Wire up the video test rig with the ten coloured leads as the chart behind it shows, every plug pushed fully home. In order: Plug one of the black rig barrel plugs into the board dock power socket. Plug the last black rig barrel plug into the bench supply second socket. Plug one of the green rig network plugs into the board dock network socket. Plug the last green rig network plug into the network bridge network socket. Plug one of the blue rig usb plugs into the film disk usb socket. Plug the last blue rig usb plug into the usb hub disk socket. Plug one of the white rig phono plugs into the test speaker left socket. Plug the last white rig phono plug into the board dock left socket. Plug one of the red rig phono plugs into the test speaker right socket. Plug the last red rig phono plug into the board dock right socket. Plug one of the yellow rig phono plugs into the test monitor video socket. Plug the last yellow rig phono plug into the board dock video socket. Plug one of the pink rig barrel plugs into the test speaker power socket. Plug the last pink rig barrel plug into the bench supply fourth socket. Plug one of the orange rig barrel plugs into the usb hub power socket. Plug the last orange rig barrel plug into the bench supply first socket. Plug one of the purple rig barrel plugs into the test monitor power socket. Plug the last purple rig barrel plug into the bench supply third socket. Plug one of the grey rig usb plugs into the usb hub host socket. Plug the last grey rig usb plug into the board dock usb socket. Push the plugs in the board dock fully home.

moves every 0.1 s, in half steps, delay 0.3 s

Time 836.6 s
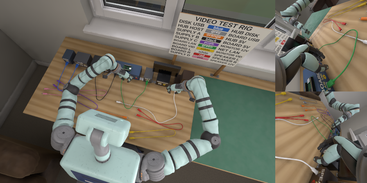C568 R552732339502600506404500527024t513522604i520558605m506557605e588700262 L472735367502600506404500529021t513477605i520444605m505444606e391719340

R471466404 L382498534
R474470417 L382498534
R480478437 L393498530
R488484456 L405496526
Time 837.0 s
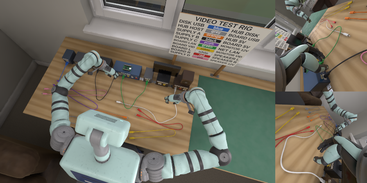C568 R546725319502600507404500527024t513521604i520558605m506557605e591690243 L448735374502600506404501529021t513477605i520444605m505444606e375717335

R494490476 L428498521
L449498514
L473498506
hold
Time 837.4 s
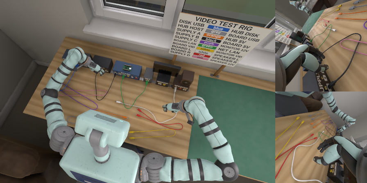C568 R543722309502600506404500527024t513521604i520558605m506557605e590683234 L427735380503600505404501529021t513477605i520444605m505444606e365715331

L499496498
hold
hold
hold
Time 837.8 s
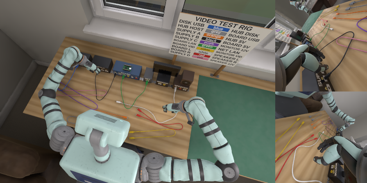C568 R544722309501600506404500527024t513521604i520558605m506557605e590683234 L424736381502600505404500529021t513477605i520444605m505444606e363714330

R501498497
R502498496
hold
hold
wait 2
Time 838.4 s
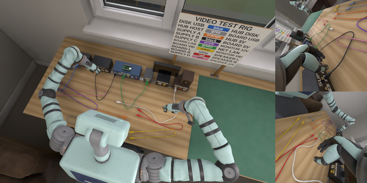C568 R544722308501600506404500527024t513521604i520558605m506557605e590683233 L424735381502600505404500529021t513477605i520444605m505444606e363714330

R498498504503502501500
R497500514506508501500
R498504525508512502500
R495506539513516501500e503510519
R493504552517522503500
R493500562522524505500
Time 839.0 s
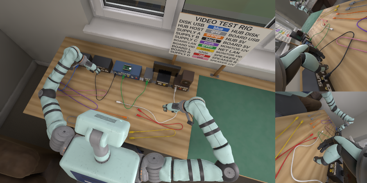C568 R544723311501600508405498531024t513521604i520558605m506557605e590684234 L424735381502600505404500529021t513477605i520444605m505444606e363714330

R492498575530526506500e502518532
R488490584537526509500e502516532
R483476590544526512500e502520537
R475464593550522515500e501520538
